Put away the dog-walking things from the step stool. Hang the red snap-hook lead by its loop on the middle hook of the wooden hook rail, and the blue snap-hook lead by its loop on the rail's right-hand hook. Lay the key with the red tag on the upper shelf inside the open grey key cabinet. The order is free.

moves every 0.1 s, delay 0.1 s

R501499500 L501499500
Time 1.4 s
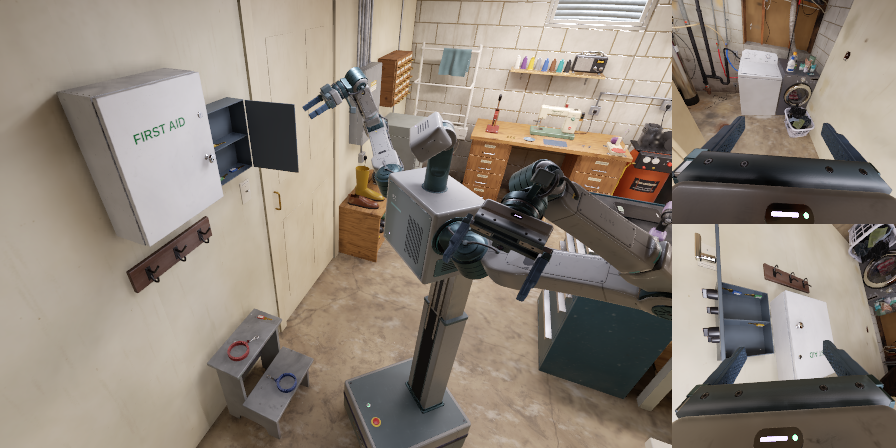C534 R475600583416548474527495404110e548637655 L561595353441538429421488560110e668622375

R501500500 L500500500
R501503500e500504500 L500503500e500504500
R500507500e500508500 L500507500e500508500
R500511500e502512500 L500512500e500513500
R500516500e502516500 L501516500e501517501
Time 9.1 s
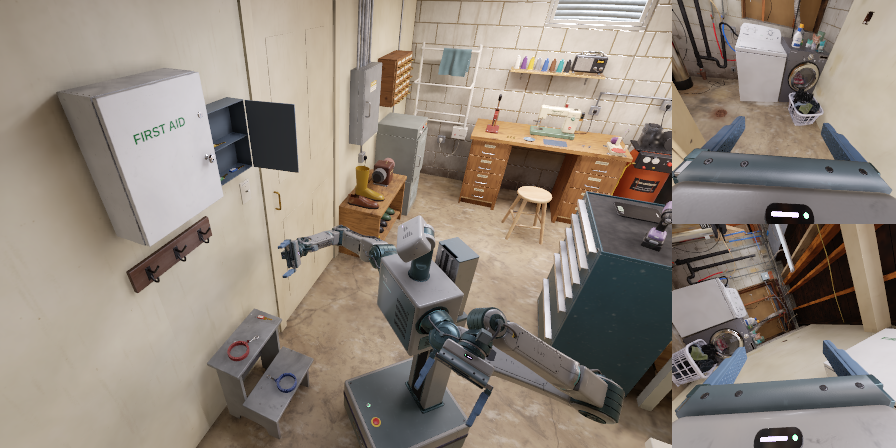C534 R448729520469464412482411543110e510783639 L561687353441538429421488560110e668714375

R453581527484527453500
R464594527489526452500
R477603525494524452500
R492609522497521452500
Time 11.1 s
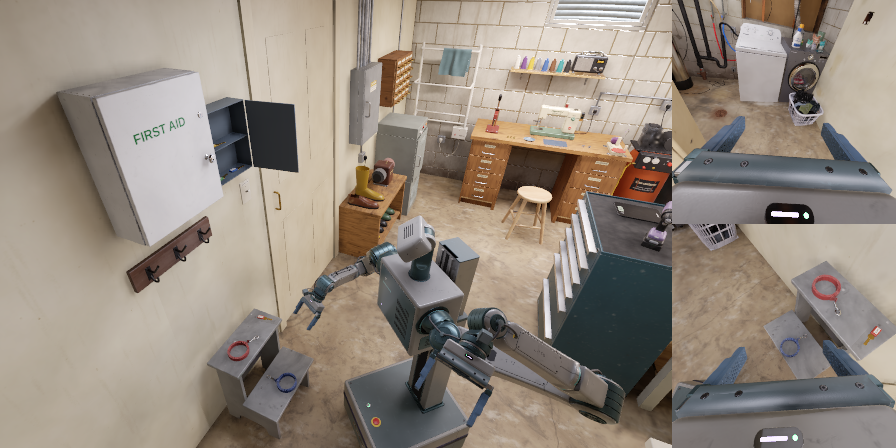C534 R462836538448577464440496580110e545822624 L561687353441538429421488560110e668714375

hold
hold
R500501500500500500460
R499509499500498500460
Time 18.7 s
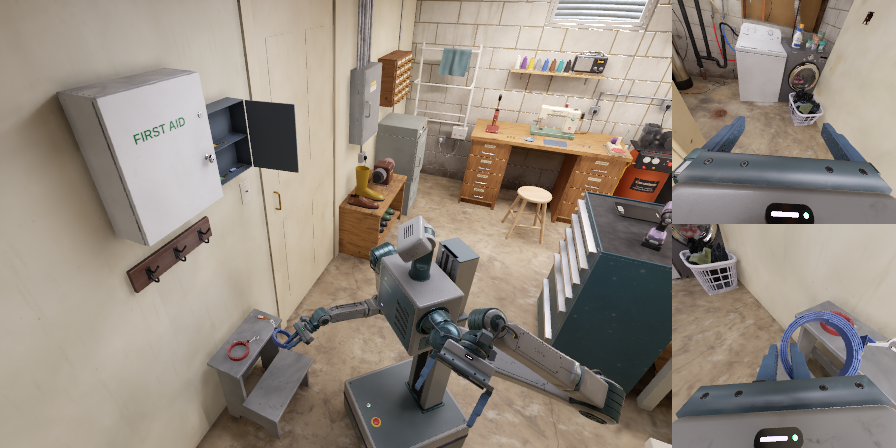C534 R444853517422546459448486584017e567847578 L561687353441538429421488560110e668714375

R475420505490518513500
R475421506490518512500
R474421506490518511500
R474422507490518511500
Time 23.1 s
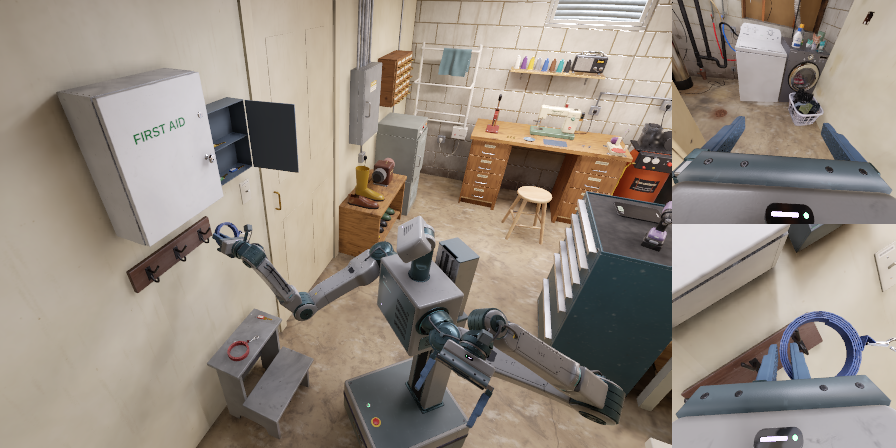C534 R385704533421502561556542571017e468783515 L561687353441538429421488560110e668714375

R456507522501500502500
R458512521501500503500
R464518518503500506500
R469520516504499509500
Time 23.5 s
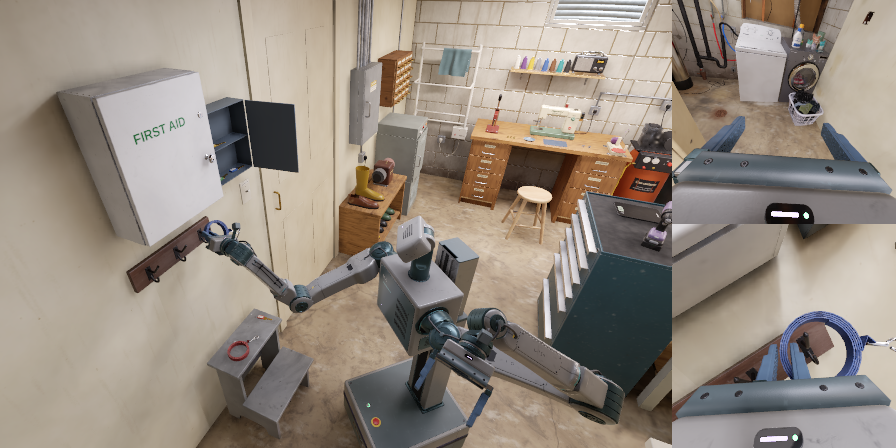C534 R370707539421500561556542571017e463780524 L561687353441538429421488560110e668714375

R476521513505499512500
R481518510506499513500
R487516507507500514500
R491512505507500515500
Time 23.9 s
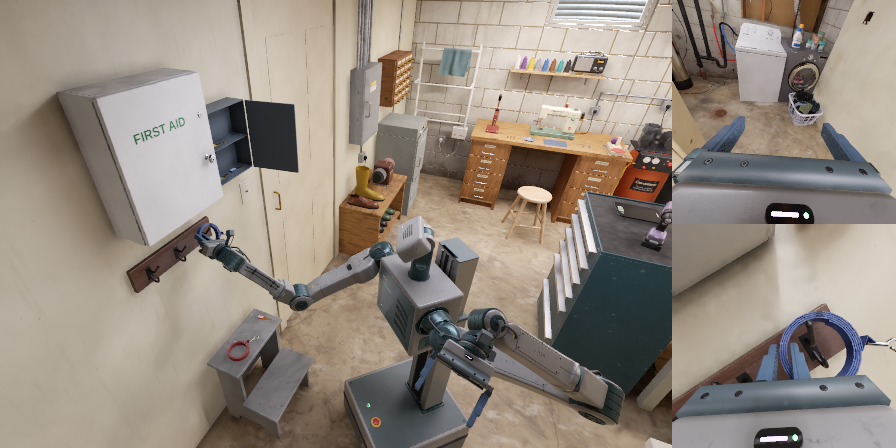C534 R363713542421489561551545574017e464785529 L561687353441538429421488560110e668714375

R494511504507500515500
R496509504507500515500
R497508504506500513500
R498507503505500511514
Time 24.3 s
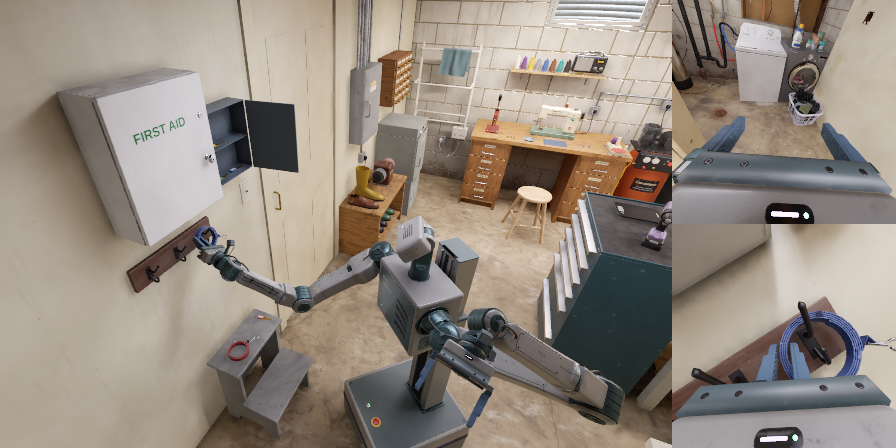C534 R360717544425472559543547577017e466792532 L561687353441538429421488560110e668714375

R499504502
hold
hold
hold
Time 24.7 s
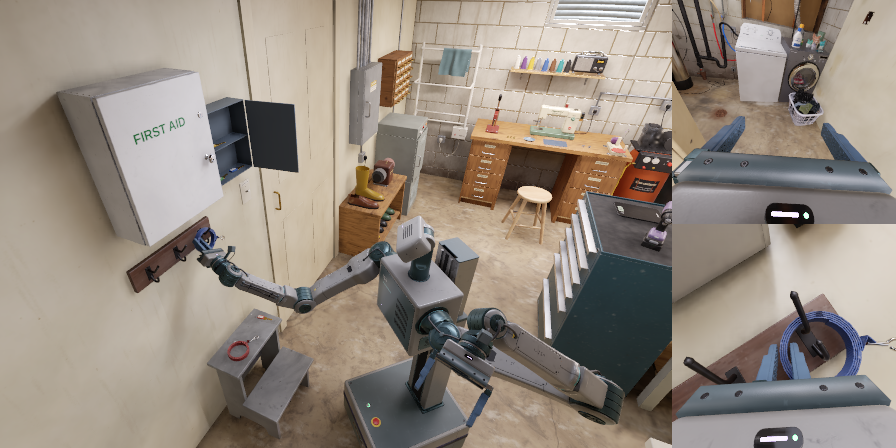C534 R359719544428463558539548579017e467795534 L561687353441538429421488560110e668714375

hold
hold
hold
hold
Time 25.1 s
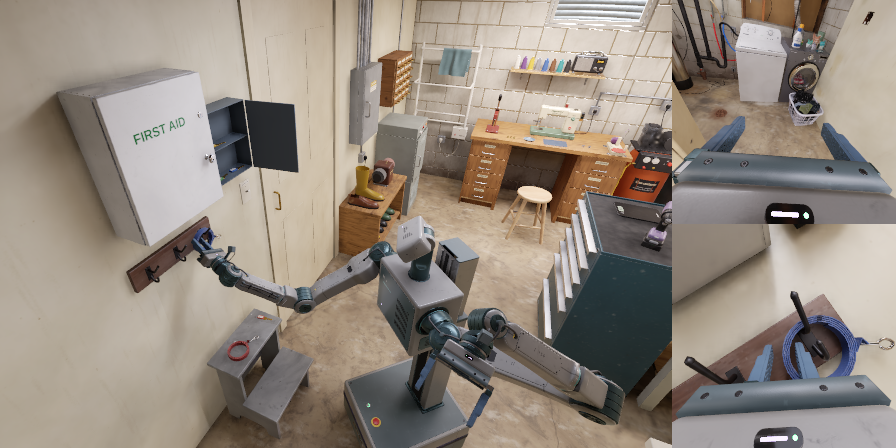C534 R359719544428462558539547579031e467795534 L561687353441538429421488560110e668714375

hold
R510501496
R520503490
R535506482
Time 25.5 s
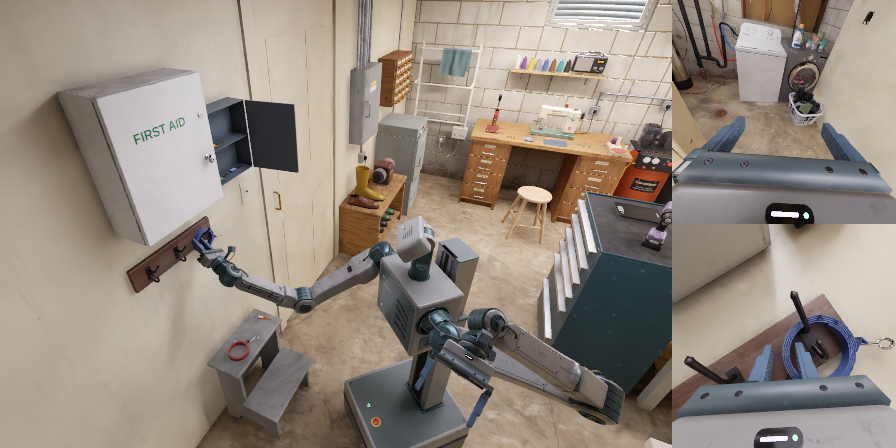C534 R359719544428462558539547579031e467795534 L561687353441538429421488560110e668714375

R547508477
R556514475500499498500
R559522475501497496521
R550536479502494490500
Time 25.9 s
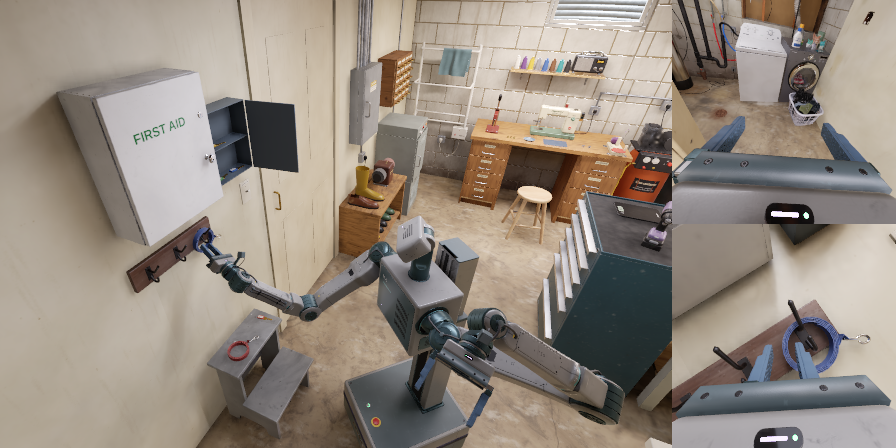C534 R372722537427463558539547579031e474804528 L561687353441538429421488560110e668714375

R538551484503490485500
R523561489504488481500
R513566493505486479500
R506566495505486479500
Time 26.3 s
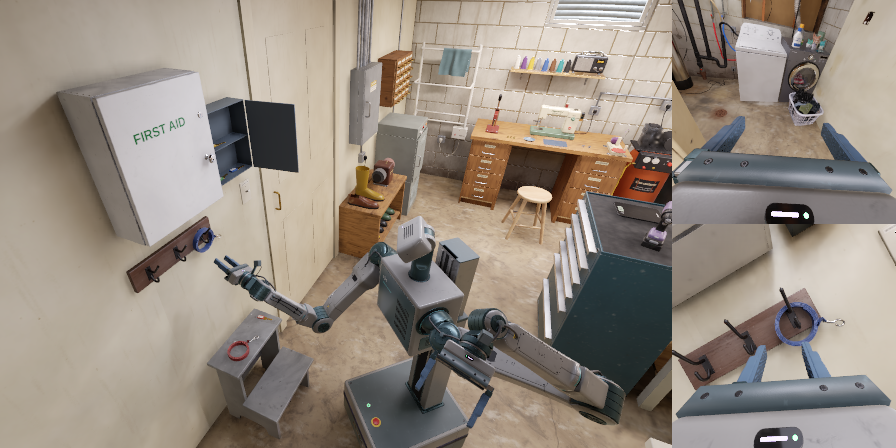C534 R385736531418472550537540584052e487818525 L561687352441538429421488560110e668714375

R503566497505485478500
R502566497505485478500
R501567497505485478500
R502567497505485478500
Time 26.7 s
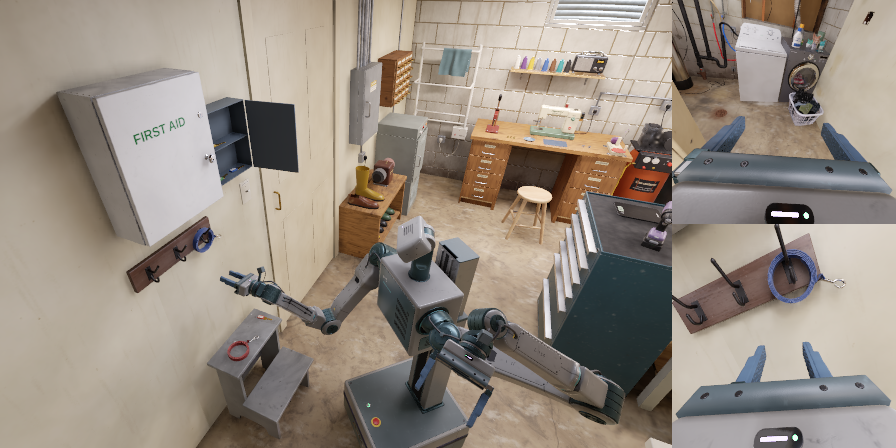C534 R387757529407490535531526591052e496828533 L561687353441538429421488560110e668714375

R502567497505486478500
R503567497505486478500
R503566497504486478500
R504567497504485478500
